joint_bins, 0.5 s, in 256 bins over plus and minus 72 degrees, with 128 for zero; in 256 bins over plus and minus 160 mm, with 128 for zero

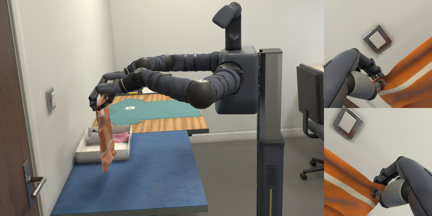R joints 90 6 -83 91 27 -74 74, 621 133 359, 47 14 -87, 83 25 49, 0, tips 16 39 124, 21 54 125, 4 55 126, -13 48 122, -27 50 110. L joints 106 79 -99 123 38 -54 66, 576 347 359, 49 4 -87, -87 -7 -49, 0, tips 18 -42 122, 21 -57 125, 4 -58 125, -12 -53 122, -28 -55 109. Torso joints 737. Base. Camera 41 1770 748, 18 -95 -26, -98 -18 -6

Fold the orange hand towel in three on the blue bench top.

130 127 127 122 127 133 128 0 128 128 128 128 128 128 128 128 128 128 128 128 128 128 128 127 125 128 123 125 131 129 0 128 128 128 128 128 128 128 128 128 128 128 128 128 128 128 128 128 128 128
